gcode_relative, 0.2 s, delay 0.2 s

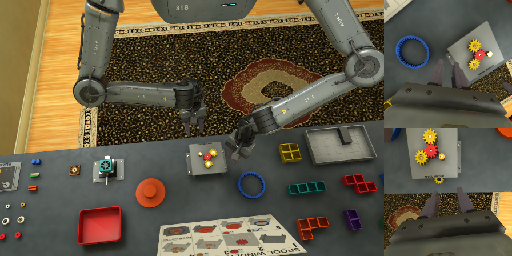R 247 -45 896, 31 5 -95, 15 -99 0, 44. L 386 86 903, 16 -19 -97, -70 -71 2, 24. Base. Camera 768 -125 1942, -45 6 -89, 10 99 1

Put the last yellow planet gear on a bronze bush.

T1 G91 G1 X7.9 Y4.8 Z-16.2 A0.5 B-0.3 C-1.2 S44.5
T2 G91 G1 X22.5 Y30.2 Z-3.8 A1.6 B1.7 C7.2 S23.7
